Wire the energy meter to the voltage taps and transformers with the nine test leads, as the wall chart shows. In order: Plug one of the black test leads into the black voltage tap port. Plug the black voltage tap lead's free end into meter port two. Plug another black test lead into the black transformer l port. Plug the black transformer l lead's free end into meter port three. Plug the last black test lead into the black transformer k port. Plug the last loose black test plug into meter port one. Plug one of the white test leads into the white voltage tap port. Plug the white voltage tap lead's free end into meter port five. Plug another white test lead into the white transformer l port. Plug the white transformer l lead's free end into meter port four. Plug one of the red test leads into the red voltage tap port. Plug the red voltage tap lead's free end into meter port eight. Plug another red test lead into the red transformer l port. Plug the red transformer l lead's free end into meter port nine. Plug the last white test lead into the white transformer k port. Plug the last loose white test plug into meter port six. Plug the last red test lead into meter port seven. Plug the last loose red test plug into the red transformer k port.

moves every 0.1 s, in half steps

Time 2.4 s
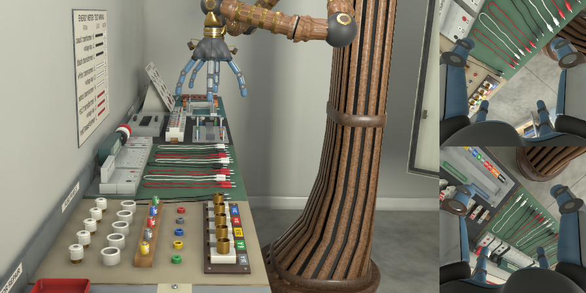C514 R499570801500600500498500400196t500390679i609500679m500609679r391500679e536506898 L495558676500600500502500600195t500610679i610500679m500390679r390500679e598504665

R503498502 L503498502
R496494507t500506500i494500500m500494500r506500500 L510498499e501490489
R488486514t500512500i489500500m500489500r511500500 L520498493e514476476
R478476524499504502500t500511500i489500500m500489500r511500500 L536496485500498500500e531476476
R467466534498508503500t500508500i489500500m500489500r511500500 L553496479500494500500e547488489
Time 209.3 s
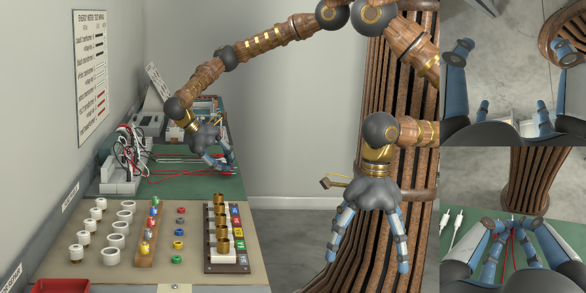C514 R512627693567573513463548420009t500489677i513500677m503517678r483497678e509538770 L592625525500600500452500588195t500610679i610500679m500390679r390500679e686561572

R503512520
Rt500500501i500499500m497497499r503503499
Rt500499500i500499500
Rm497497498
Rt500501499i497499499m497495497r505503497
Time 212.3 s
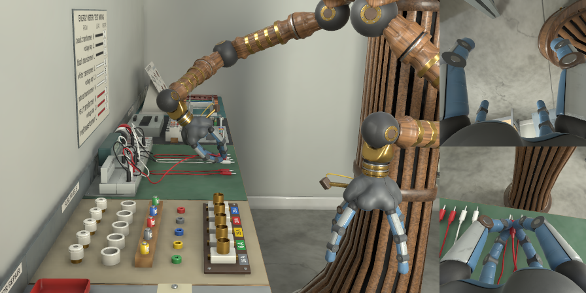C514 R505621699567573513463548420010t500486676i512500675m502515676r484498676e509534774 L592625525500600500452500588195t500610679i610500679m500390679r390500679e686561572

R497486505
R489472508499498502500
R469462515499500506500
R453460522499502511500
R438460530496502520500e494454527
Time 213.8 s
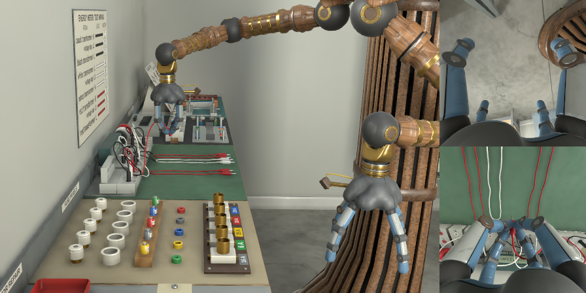C514 R454602718500600500438500422009t500487676i512500675m502515676r484498676e515511799 L592625525500600500452500588195t500610679i610500679m500390679r390500679e686561572

R432490528493504537500e525498534
R431490530495504538500
R431494530495504538500
R431500530493504537500
R430508532493504537500t500515490i479500486m498477485r524502485e528526524
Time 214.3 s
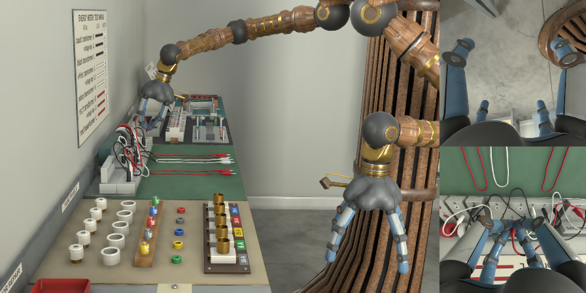C514 R433600725466594495439474425009t500487676i512500675m502515676r484498676e521513807 L592625525500600500452500588195t500610679i610500679m500390679r390500679e686561572

R427522533495504534500e517532510
R427536533496504528500e513542501
R446550523497502517500e506544490
R469554515e500538484
R487546507e499530486
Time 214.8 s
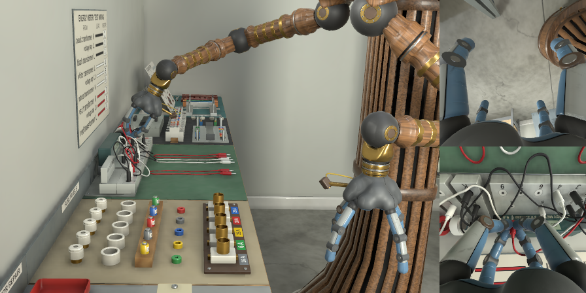C514 R418610731452587494443463426009t500487676i512501675m502515676r484498676e524522806 L592625525500600500452500588195t500610679i610500679m500390679r390500679e686561572

R498534503e500522491
R502516501t500512493i482499489m498480488r520502488
Rt500509495i487499492m498484491r516502491
hold
hold
hold
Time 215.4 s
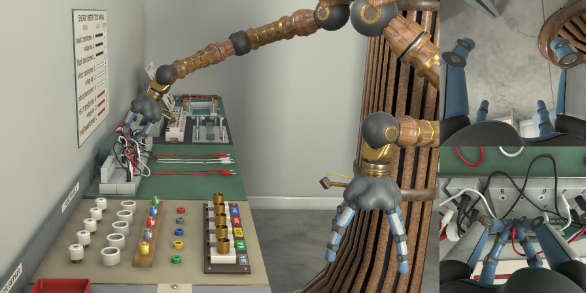C514 R417614732451587494443463426010t500486677i512500675m502515676r484498677e524525805 L592625525500600500452500588195t500610679i610500679m500390679r390500679e686561572

R503508499
R503516499500502500500
R503516499
R503512499
R503508499
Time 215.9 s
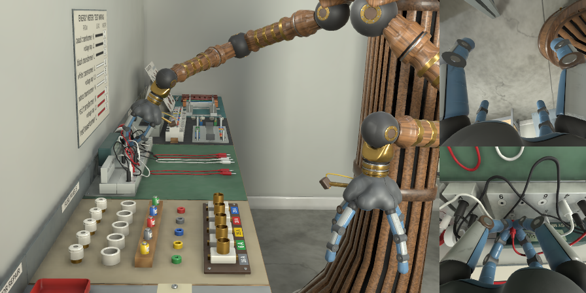C514 R417618731451587494443463427010t500486677i512500675m502515676r484498677e524527804 L592625525500600500452500588195t500610679i610500679m500390679r390500679e686561572

R502508501
hold
Rt500511494i485500491m498483490r518502490
Rt500513492i482500489m498480488r520502488
Rt500515491i480500487m498477486r523502486
Rt500515490i479500485m498476484r524502484
R502506501i479500486m498476485
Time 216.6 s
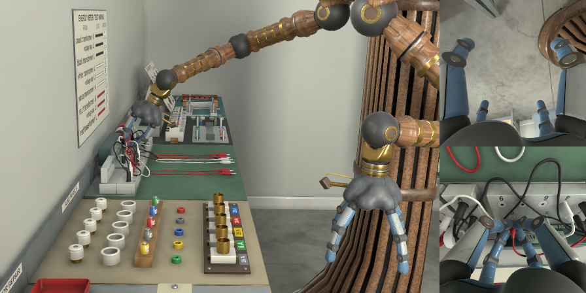C514 R417619731451587494443463427009t500487677i512500675m502515676r484498676e524528804 L592625525500600500452500588195t500610679i610500679m500390679r390500679e686561572

R502510501
R502512501
R500516500
R500518500
R502516501501500498500
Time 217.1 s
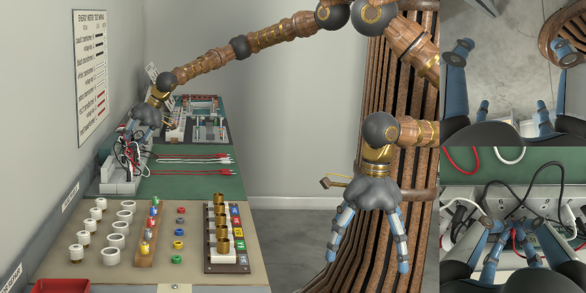C514 R417621731451587494443463427009t500488676i512501675m502516676r484499676e524529803 L592625525500600500452500588195t500610679i610500679m500390679r390500679e686561571

R502520501
R500522500
hold
R502520501
hold
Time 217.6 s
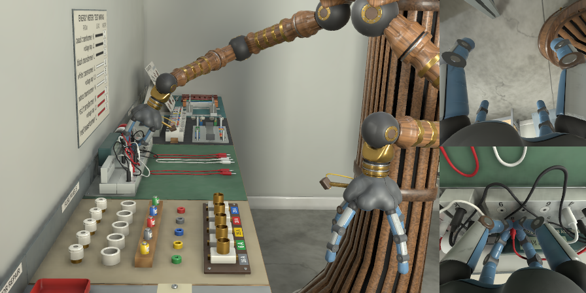C514 R417622731451587495442464427008t500488676i512501675m502516677r484499676e524530803 L592625525500600500452500588195t500610679i610500679m500390679r390500679e685561571

hold
R502508501r523501485
R502506501t500507495i488499492m498484490r515501490
R502504501t500493500i504499500m498500498r499501498
R502502501t500484503i516499504m498512502r488501502
R504498500t500483504i518499505m498514503r486502504
R506488501t500485504i515499504m498515503r487501504
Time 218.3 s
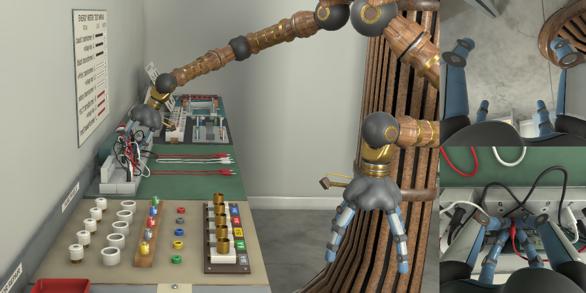C514 R417622731452587495442464427026t500479676i523501677m501524678r475500678e524530803 L592625525500600500452500588195t500610679i610500679m500390679r390500679e686561571

R505480503t500487504m499511502r495500501
R505470503t500497503i500500501m499501501r503500500
R511452504t500512495i483500492m500483493r518500492e499474513
R526440507500500496500t500526486i465500479m500464480r534500480e504462523
R553444520501502487500t500532479i457500468m500457469r541500469e510456531
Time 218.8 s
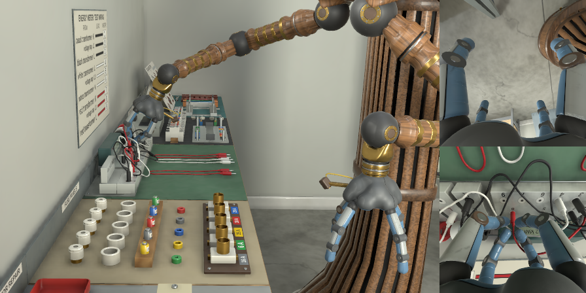C514 R420612732453588495442465427012t500482673i513500671m500514672r487500671e525524807 L592625525500600500452500588195t500610679i610500679m500390679r390500679e686561572

R577458526502502476500t500518489i476500483m500475482r524500483e514456533
R571476525500500475500t500488507i514501509m500512508r487501509e511466525
R536492513t500496503i502501503m500500502r498501503
R510500506501500494500t500489507i517501509m500515508r484501509
hold
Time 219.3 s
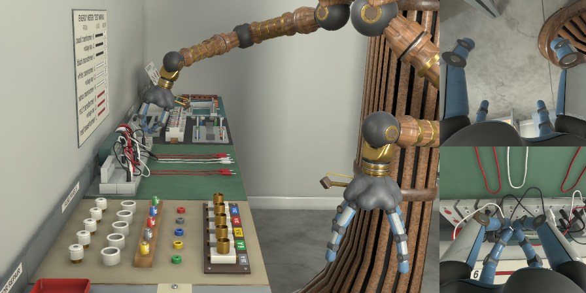C514 R434607737466594496437474427015t500480675i515500674m500515674r485500674e528517813 L592625525500600500452500588195t500610679i610500679m500390679r390500679e686561572

hold
R503498499i504500502m500504502
R503498502t500499500
R511498504
R523500508501500498500
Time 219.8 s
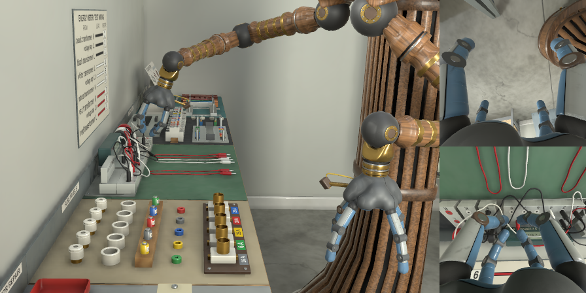C514 R434607737466594496437474427032t500474679i526500679m500526679r475500679e528517813 L592625525500600500452500588195t500610679i610500679m500390679r390500679e686561572

R541500513499500493500
R556500519501500487500
R571500525502500476500e510482515
R580504528502500467500e507478513
R584506530502500463500e506484510
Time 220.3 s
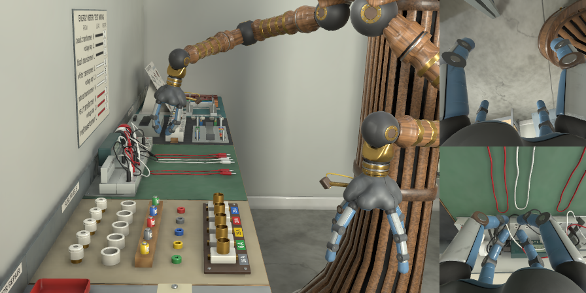C514 R451607743482598497433486427032t500474679i526500679m500526679r475500679e533514818 L592625525500600500452500588195t500610679i610500679m500390679r390500679e686561572

R587510532503500461500e505490507
R587512532503500461500e504494505
R586516530502500460500e503502502
R585520529502500460500e501508498
R582526529503500461500e501510498
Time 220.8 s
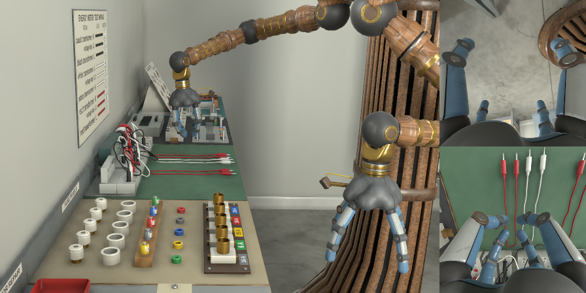C514 R475612751518598499433512427032t500474679i526500679m500526679r475500679e535513820 L592625525500600500452500588195t500610679i610500679m500390679r390500679e686561572

R574526527502500467500
R565526522503500474500
R550522516503500483500
R534518512
R521510507500500496500
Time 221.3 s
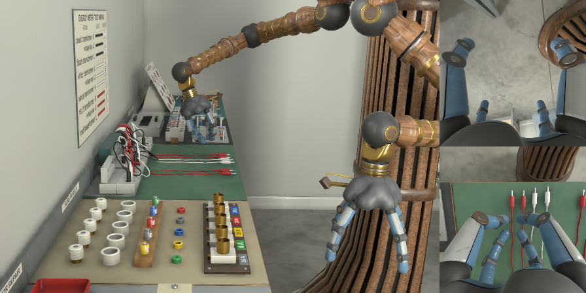C514 R491618756536593501437526427032t500474679i526500679m500526679r475500679e538517822 L592625525500600500452500588195t500610679i610500679m500390679r390500679e686561572

hold
hold
hold
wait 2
R503500499
hold
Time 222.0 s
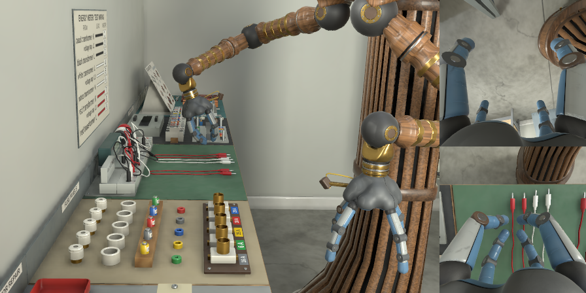C514 R492619757538593501437527427032t500474679i526500679m500526679r475500679e538518822 L592625525500600500452500588195t500610679i610500679m500390679r390500679e686561572

hold
R516498500500502500500
R531500501500506500500
R547504501501514498500e530502521
R558510502499518497500e537504525
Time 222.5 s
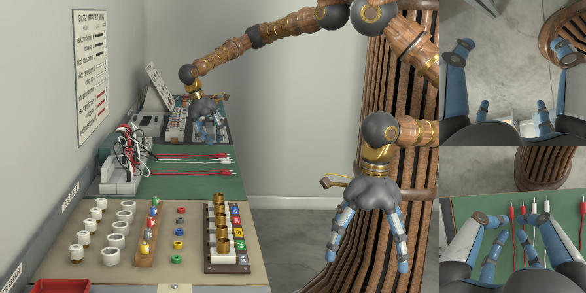C514 R500619757538592499432527432032t500474679i526500679m500526679r475500679e542518824 L592625525500600500452500588195t500610679i610500679m500390679r390500679e686561572

R555526503499518497500
R546542503500516496500
R530548500499510497500
R512544500
R503532499
